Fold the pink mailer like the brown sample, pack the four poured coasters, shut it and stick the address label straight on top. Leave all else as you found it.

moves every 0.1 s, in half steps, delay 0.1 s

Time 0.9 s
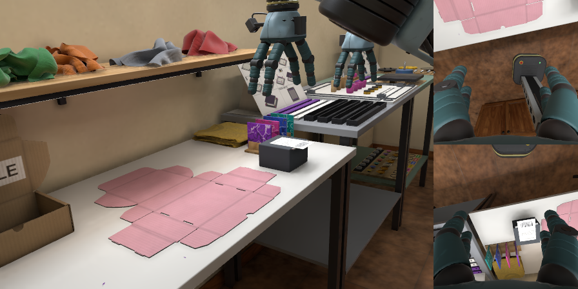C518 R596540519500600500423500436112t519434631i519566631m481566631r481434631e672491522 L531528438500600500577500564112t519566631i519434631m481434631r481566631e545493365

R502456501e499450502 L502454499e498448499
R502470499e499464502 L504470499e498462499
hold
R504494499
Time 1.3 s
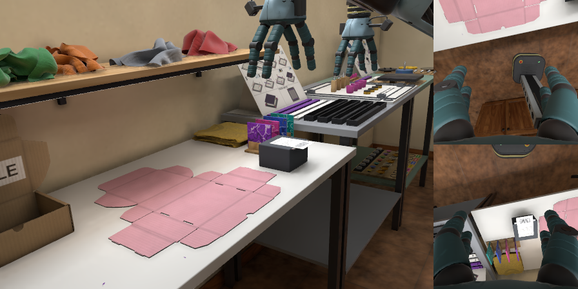C518 R596533519500600500423500436112t519434631i519566631m481566631r481434631e672483522 L531521438500600500577500564112t519566631i519434631m481434631r481566631e544485365

hold
hold
hold
hold
B501505502
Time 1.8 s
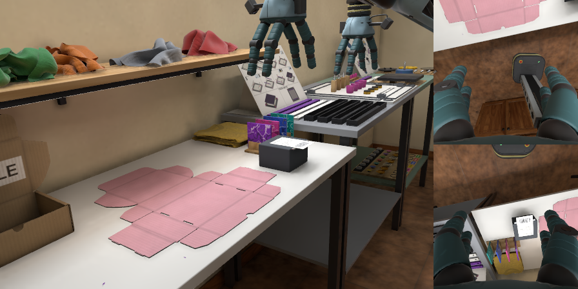C518 R596533519500600500423500436112t519434631i519566631m481566631r481434631e672482522 L531521438500600500577500564112t519566631i519434631m481434631r481566631e544485365

B504514507
B507526512
B510536516
B512545520
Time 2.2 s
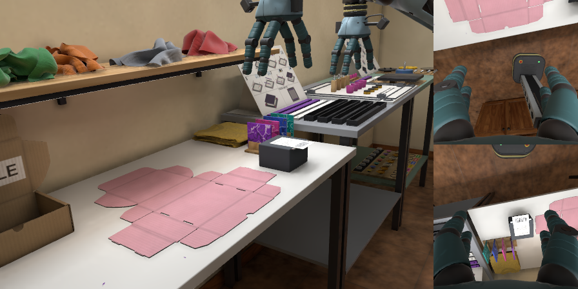C518 R590533516499600500425499434112t519434631i519566631m481566631r481434631e665482520 L527520434500600500575501566112t519566631i519434631m481434631r481566631e540484360

B514551523
B514556525
B515558526
B515558526
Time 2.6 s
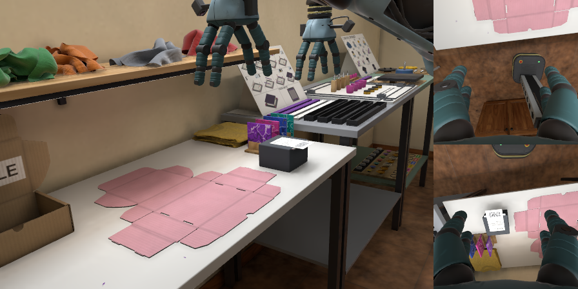C518 R561533500500600500429500429112t519434631i519566631m481566631r481434631e638482510 L504521414500600500571500571112t519566631i519434631m481434631r481566631e524485343

B514555525
B513551523
B512544520
B510536517
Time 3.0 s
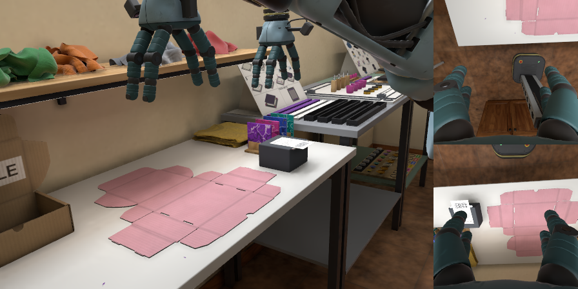C518 R532533481500600500435500424112t519434631i519566631m481566631r481434631e608482497 L481521391501600500565499576112t519566631i519434631m481434631r481566631e507485321

B507527512
B504516507
hold
hold
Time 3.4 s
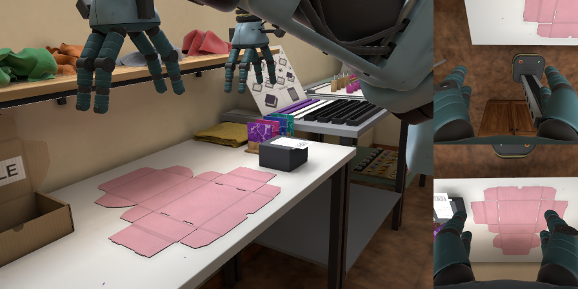C518 R518533470500600500438500422112t519434631i519566631m481566631r481434631e594482489 L471521378501600500562499578112t519566631i519434631m481434631r481566631e499484310

hold
hold
hold
hold
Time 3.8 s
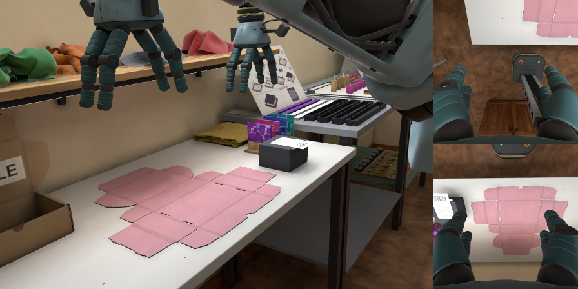C518 R519533471500600500438500422112t519434631i519566631m481566631r481434631e593482489 L472520379500600500562500578112t519566631i519434631m481434631r481566631e499484310

hold
hold
hold
hold
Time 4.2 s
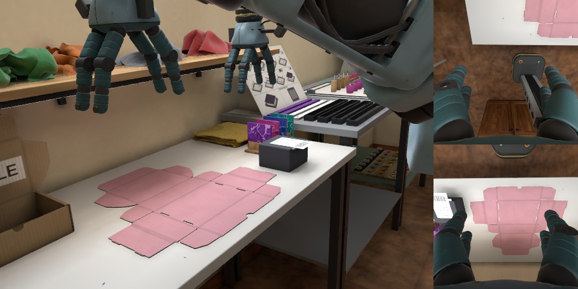C518 R518533471500600500438500422112t519434631i519566631m481566631r481434631e593482489 L471521379500600500562500578112t519566631i519434631m481434631r481566631e499485310

hold
hold
R503500497498498501500
R502504486491494502500
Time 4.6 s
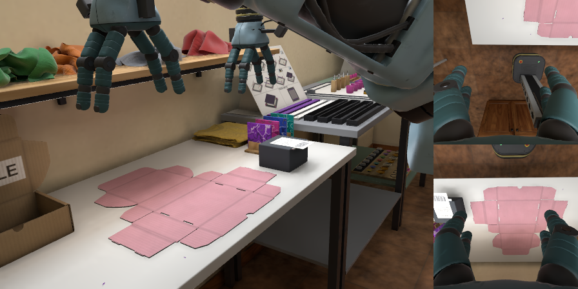C518 R519533471500600500438500422112t519434631i519566631m481566631r481434631e593482489 L471520379500600500562500578112t519566631i519434631m481434631r481566631e499485310

R496510468480488507500e501508504
R491514442466478512500e502510507
R485514415449470520500e505516512
R481506392433466528500e508526519
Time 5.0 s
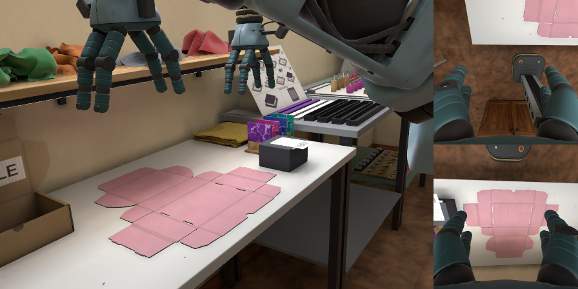C518 R518534466498600491443492419112t519434631i519566631m481566631r481434631e593483490 L472520379500600500562500578112t519566631i519434631m481434631r481566631e499485310

R475492374419464539500e510536523
R468470363408468550500e514542526
R459444367399478560500e520544528
R445418386395496569500e523548529
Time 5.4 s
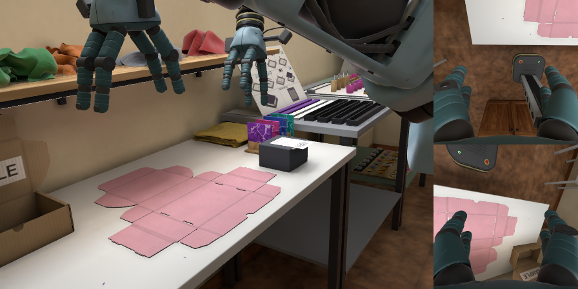C518 R513534447486587453464451421112t519434631i519566631m481566631r481434631e595487493 L471520379500600500562500578112t519566631i519434631m481434631r481566631e499485310

R430398421397518576500e527552530
R415394471405544576500e531556531
R403408522423566571500e528552526
R399442560455582562500e523544521
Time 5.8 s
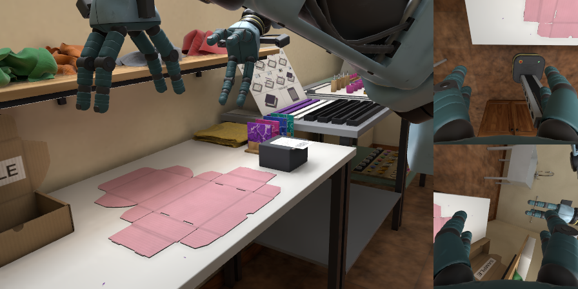C518 R502519430459539417492408461112t519434631i519566631m481566631r481434631e599494497 L471520379500600500562500578112t519566631i519434631m481434631r481566631e499485310

R405488576494588548500e513528512
R424534577531584531500
R449576569561574510500e496502499
R477606571582560488500e493494496
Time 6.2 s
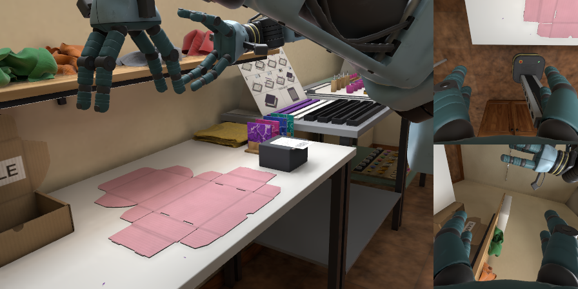C518 R486512440421510440508404474112t519434631i519566631m481566631r481434631e601499499 L472520379500600500562500578112t519566631i519434631m481434631r481566631e499485310

R512632588587552459500e499490498
R551644619576544431500e517492505
R594636647553540410500e542502515
R636622658527536398500e559506520
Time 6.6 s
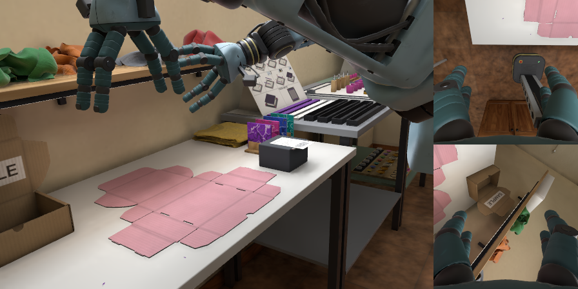C518 R483530455410538478483424438112t519434631i519566631m481566631r481434631e602498499 L471520379500600500562500578112t519566631i519434631m481434631r481566631e499484310

R673604645512524393500e571516523
R691586621508510399500e573516519
R693570599510494406500e566518515
R682552579512484414500e555518510
